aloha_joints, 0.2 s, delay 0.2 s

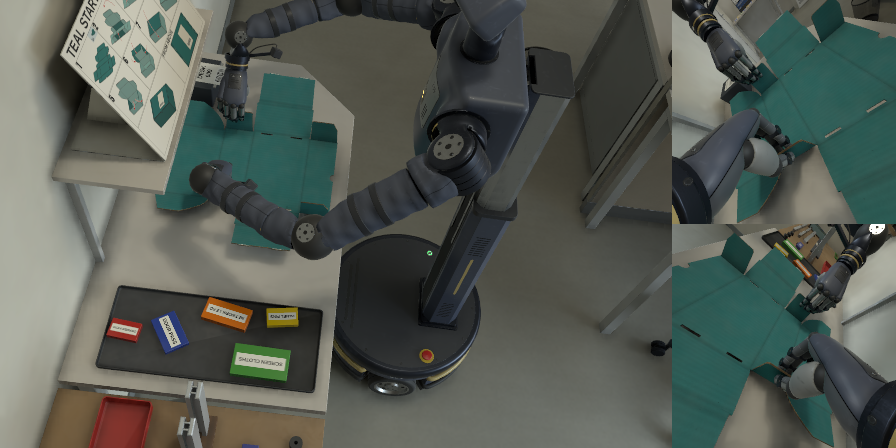R joints 60 34 -74 62 103 -65 -75, 579 -175 84, 0 -4 -100, -1 100 -4, 0, tips 15 39 124, 20 53 125, 5 53 125, -12 52 122, -28 50 109. L joints 55 22 -68 59 95 -61 -69, 577 71 62, 0 -2 -100, 0 100 -2, 0, tips 15 -37 124, 21 -51 125, 4 -51 124, -13 -50 121, -28 -49 110. Torso joints 774. Base. Camera 329 1092 1531, -3 -55 -83, -99 -10 10
[0.961, 0.391, -1.191, 1.038, 1.654, -1.069, -1.197, 0.00, 0.015, -0.037, 0.124, 0.021, -0.051, 0.125, 0.004, -0.051, 0.124, -0.013, -0.050, 0.121, -0.028, -0.049, 0.110, 1.046, 0.589, -1.285, 1.087, 1.792, -1.135, -1.307, 0.00, 0.015, 0.039, 0.124, 0.020, 0.053, 0.125, 0.005, 0.053, 0.125, -0.012, 0.052, 0.122, -0.028, 0.050, 0.109, 0.774, 0.000, 0.000, 0.000]

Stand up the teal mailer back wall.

[0.970, 0.387, -1.201, 1.039, 1.635, -1.065, -1.172, 0.00, 0.017, -0.050, 0.120, 0.020, -0.045, 0.123, 0.004, -0.049, 0.124, -0.013, -0.048, 0.120, -0.028, -0.049, 0.110, 1.022, 0.573, -1.297, 1.008, 1.862, -1.104, -1.402, 0.00, 0.017, 0.053, 0.119, 0.020, 0.047, 0.123, 0.004, 0.050, 0.124, -0.012, 0.048, 0.121, -0.027, 0.050, 0.109, 0.774, 0.000, 0.000, 0.000]
